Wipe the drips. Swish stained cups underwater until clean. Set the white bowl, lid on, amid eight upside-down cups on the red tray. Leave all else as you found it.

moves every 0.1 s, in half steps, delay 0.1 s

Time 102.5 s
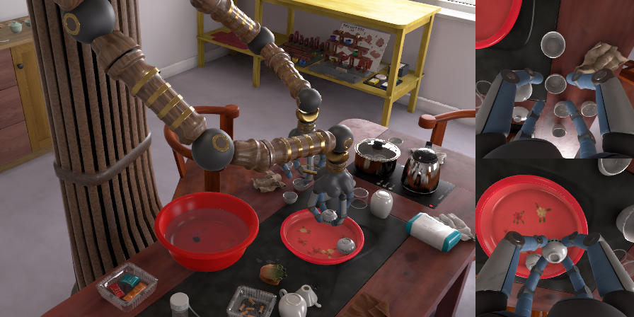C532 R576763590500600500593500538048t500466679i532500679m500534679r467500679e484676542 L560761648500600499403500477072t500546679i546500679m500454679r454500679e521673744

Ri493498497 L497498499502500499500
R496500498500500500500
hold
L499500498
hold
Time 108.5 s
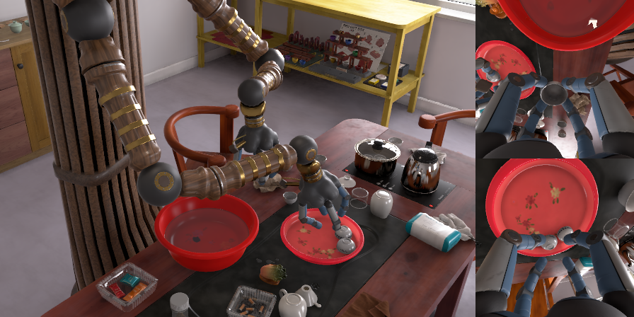C532 R571753573537592514588460527056t500462678i538500679m500538679r462500679e452688521 L519737605512599495401512491047t500532678i535501678m500466678r467500679e529683712

R440474456538502506500 L439500438502506503500e513504417
R439474454538502506500 L440502440502506503500e526488416
R439474454538502506500 L441504441500506504500e521486416
R440474456539502503500 L441504441501506506500e521482416
R440474458539502503500 L441506441501506506500e508488417
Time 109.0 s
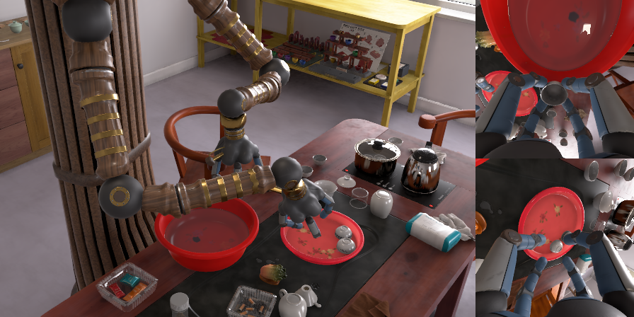C532 R555746561534583544590457511056t500462678i538500679m500538679r462500679e430694515 L502738588509600497400509497047t500532678i535501678m500466678r467500679e533684689

R439474457539502503500 L441508441501504506500e489502424
R440474456538502502500 L441510441501504506500e477508428
R439476457538502499500 L442510443501504506500e477508431
R440476458538502499500 L448510449501504506500i493499497m500506498r507500497e477506439
R440476458538502499500 L456508456499504505500e480504449
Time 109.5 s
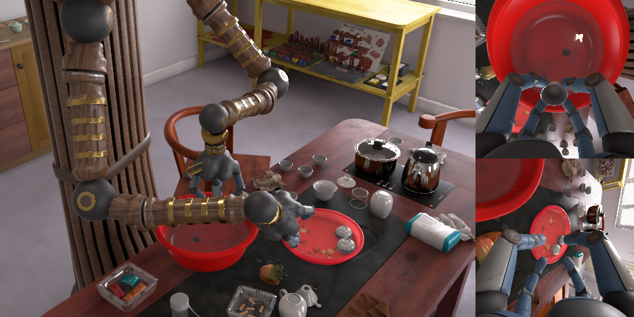C532 R539738550536562569590456493056t500462678i538500679m500538679r462500679e412699519 L486741572503600500400503501047t500532678i535501678m500466678r467500679e530684666

R441476460537502497500 L468506468499504505500
R441476460536502495500 L476504479
R439476461538500494500 L488500491
R439476461538500494500 L495500499
R440476458537500493500
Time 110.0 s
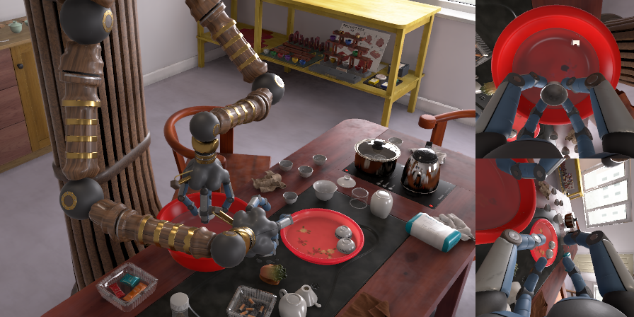C532 R523731539540534585587458476056t500462678i538500679m500538679r462500679e402703526 L479742565500600500400500503047t500532678i535500678m500466678r467500678e526684657

R441478460536500491500e489500501
R445480464534498492500 L499498503
R453482469528498493500
R466486480520498495500
R478490490514498497500
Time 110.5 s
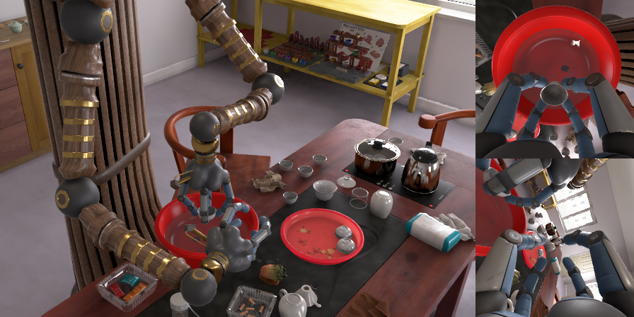C532 R509724529542505591584461463056t500462678i538500679m500538679r462500679e398704529 L479742565500600500400500503047t500532678i535500678m500466678r467500678e526684657

hold
R497498502
hold
hold
hold
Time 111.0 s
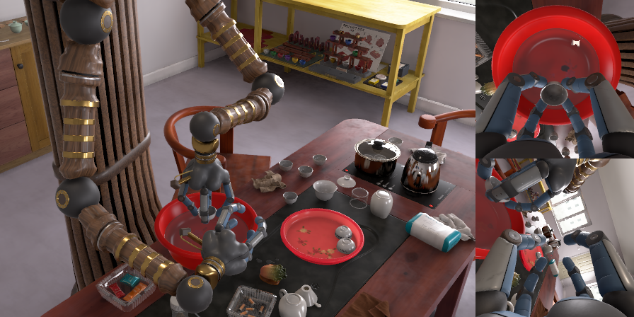C532 R507724528541500591584462462056t500462678i538500679m500538679r462500679e399704529 L479742565500600500400500503047t500532678i535500678m500466678r467500678e526684657

hold
R500498504
R501498506 L500500504
hold
L499498505
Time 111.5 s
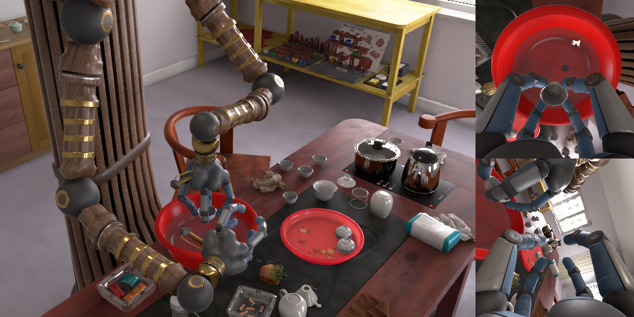C532 R507724528541500591584462462056t500462678i538500679m500538679r462500679e399704529 L480742565500600500400500503047t500532678i535500678m500466678r467500678e526684657

hold
hold
L499512505
L499528510
L497548515e493512516
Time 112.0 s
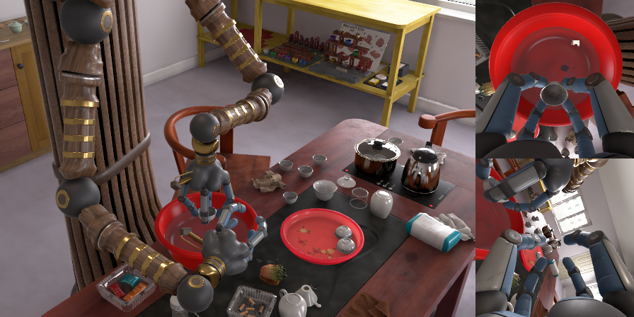C532 R507724528541500591584462462056t500462678i538500679m500538679r462500679e399704529 L479744566500600500400500503047t500532678i535500678m500466678r467500678e526685658

L497562520500500500500e491514521
L498566522e489516525
L497566523e486516524
L495564519e486516520
L489556513e485514511
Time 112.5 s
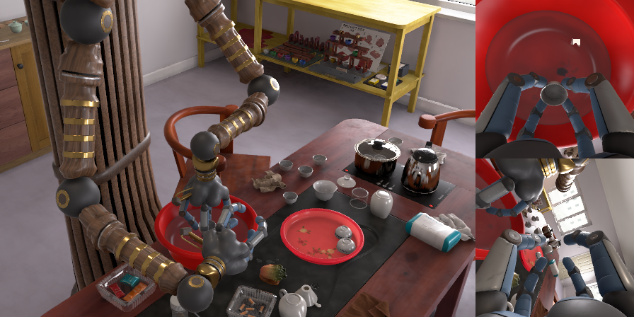C532 R507724528541500591584462462056t500462678i538500679m500538679r462500679e399704529 L479762570500600500400500503047t500532678i535500678m500466678r467500678e523689664

L477536497e482512489
L469516478e480508470
L480504461e484500456
L498500453e489492453
L523498459e502486467
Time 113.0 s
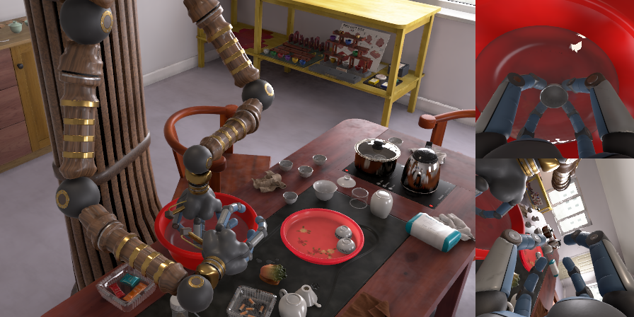C532 R507724528541500591584462462056t500462678i538500679m500538679r462500679e399704529 L474769565500600500400500503047t500532678i535500678m500466678r467500678e518692660

L542498476e513486486
L549498502
L542498525
L525498543
L504498551
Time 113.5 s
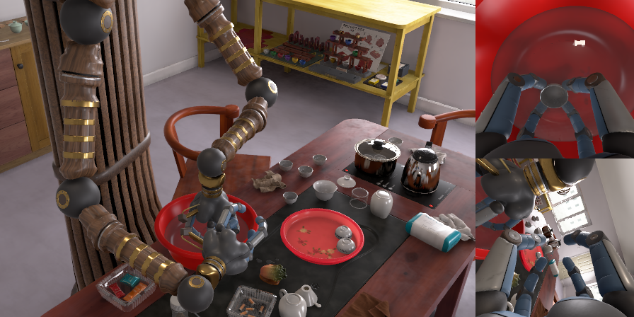C532 R507724528541500591584462462056t500462678i538500679m500538679r462500679e399704529 L484769563500600500400500503047t500532678i535500678m500466678r467500678e521689659

L479498544e501506530
L461500532e494506510
L452500509
L454500485
L469500465
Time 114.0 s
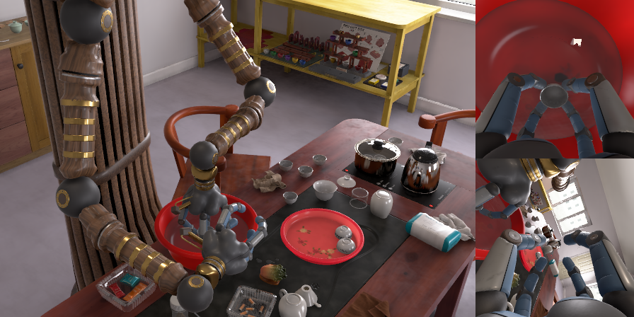C532 R507724528541500591584462462056t500462678i538500679m500538679r462500679e399704529 L477769570500600500400500503047t500532678i535500678m500466678r467500678e520692666

L488500454
L515498457e502486460
L536498470e514482476
L549498493
L548498516
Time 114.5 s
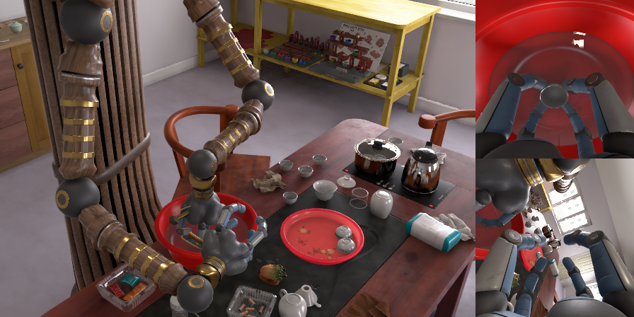C532 R507724528541500591584462462056t500462678i538500679m500538679r462500679e399704529 L479769560500600501400500503047t500532678i535500678m500466678r467500678e518690656

L532498537
R498498504 L510498550
L486500547e504508535
L466500538e496506518
L454500517e486508496
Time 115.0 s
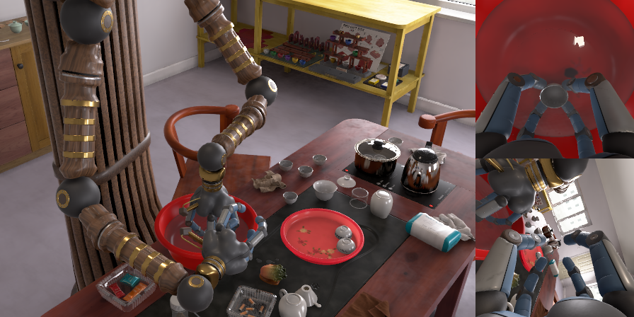C532 R507724528541500591584462462056t500462678i538500679m500538679r462500679e399704529 L482769570500600499400500503047t500532678i535500678m500466678r467500678e521691666

L452500493e481508474
L464500470
L481498455
L507498455
L529498465
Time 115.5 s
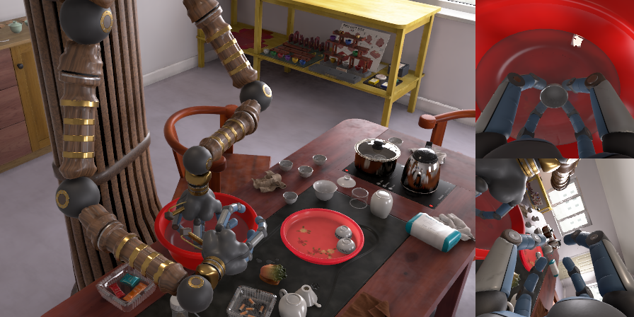C532 R507724528541500591584462462056t500462678i538500679m500538679r462500679e399704529 L474769564500600500400500503047t500532678i535500678m500466678r467500678e516693660

L545498486e518486495
L549498509e524488514
L538498531
L520498546
L494500550
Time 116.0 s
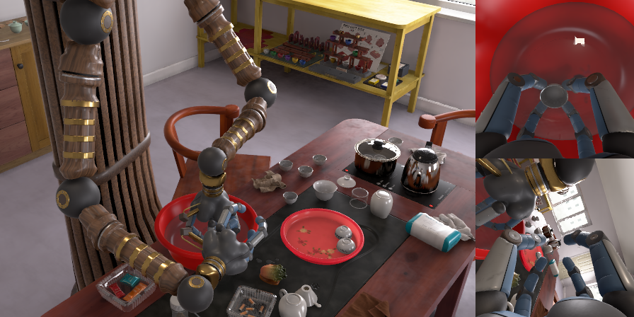C532 R507724528541500591584462462056t500462678i538500679m500538679r462500679e399704529 L485769564500600500400500503047t500532678i535500678m500466678r467500678e520690661

L475500544
L468500529e495506512
L472500516
L483500507
hold
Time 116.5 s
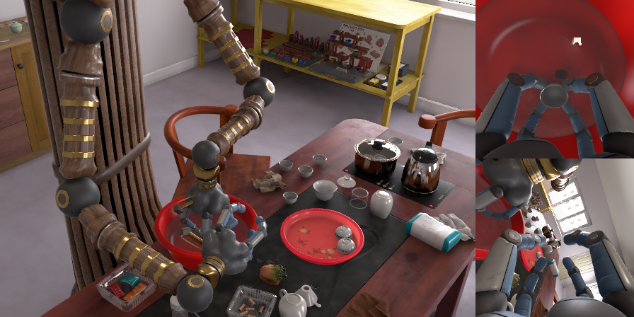C532 R507724528541500591584462462056t500462678i538500679m500538679r462500679e399704529 L479769572500600500400500503047t500532678i535500678m500466678r467500678e519693668

L499498503
hold
Rt500497500i503500500m500503499r497500499
R500498509t500492500i508500500m500508499r492500499 L499496498497500502500
R504498516m500508500r493500500 L498494492494502506500
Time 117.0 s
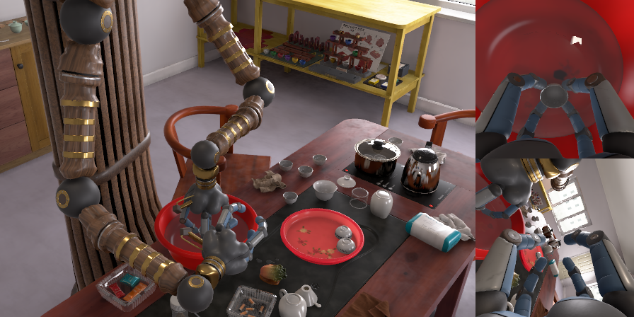C532 R507724528541500591584462462059t500460678i539500679m500539679r461500679e399704529 L479769572500600500400500503047t500532678i535500678m500466678r467500678e519693668

R509498527 L497490483487504510500
R513498534e502506512 L496488477480504514500
R515498538e503506514 L495484471476504518500
R513498534e504506516 L495482466472504520500
R509498527 L496480468471504521500
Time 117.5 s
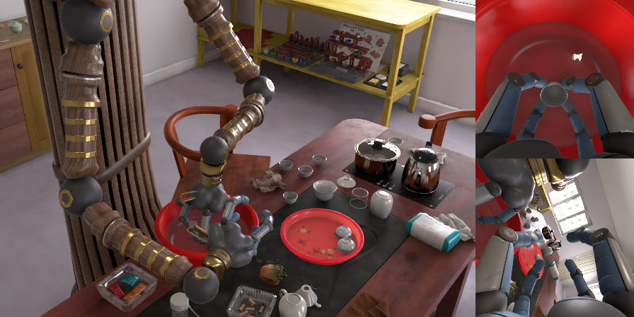C532 R511724536541500591584462462072t500454678i546500679m500546679r455500679e399706533 L477765565487598484401488507047t500532678i535500678m500466678r467500678e519694674

R505498518 L494478473469504522500e496506550
L496474481469502522500e496506558
L500472491469502522500e492506562
L499470498468500521500e489506566
L500468500470500520500
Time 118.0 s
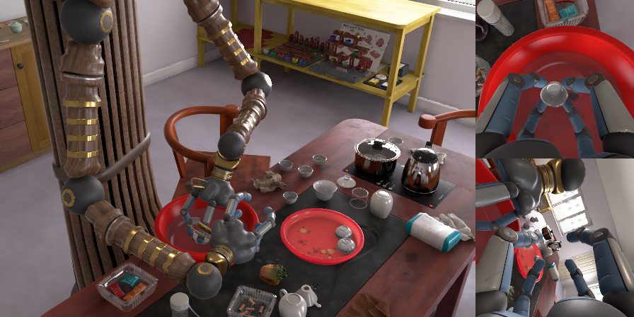C532 R512724538541500591584462462072t500454678i546500679m500546679r455500679e400707535 L476758558468585458405472516047t500532678i535500678m500466678r467500678e517696688

L502466503470498520500
L505464504470498520500
L507462505469496518500
L511460507468496516500
L512460509466496517500
